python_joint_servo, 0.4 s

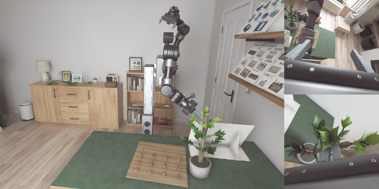R joints 3 119 -98 118 59 -17 -141, 264 -717 1167, 77 -35 -54, 25 -60 75, 5. L joints 154 -7 -38 77 -59 44 158, 29 -175 1753, -32 -74 -59, -93 13 35, 110. Torso joints 912. Base. Camera -5 -1763 1627, -10 95 -29, 99 10 1
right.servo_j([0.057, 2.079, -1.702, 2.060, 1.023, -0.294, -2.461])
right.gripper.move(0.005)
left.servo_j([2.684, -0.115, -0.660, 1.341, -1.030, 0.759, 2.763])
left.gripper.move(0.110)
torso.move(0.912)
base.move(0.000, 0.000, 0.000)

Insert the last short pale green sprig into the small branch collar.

right.servo_j([0.057, 2.076, -1.702, 2.055, 1.022, -0.294, -2.459])
right.gripper.move(0.020)
left.servo_j([2.685, -0.115, -0.661, 1.340, -1.030, 0.760, 2.762])
